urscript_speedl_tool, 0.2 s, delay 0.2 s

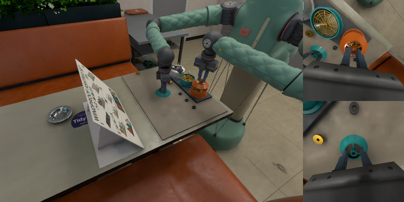R 76 561 720, 0 100 0, 9 0 -100, 36. L 281 474 697, 0 100 0, 77 0 -64, 17. Base. Camera 1351, 1 68 74, 100 -1 0

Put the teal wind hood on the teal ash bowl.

speedl(in_tool([0.000, 0.000, 0.000, 0.00, 0.00, 0.00]), a=5) # right
rq_move(254) # right
speedl(in_tool([0.000, 0.000, 0.000, 0.00, 0.00, 0.00]), a=5) # left
rq_move(255) # left
set_base([0.000, 0.000, 0.00])
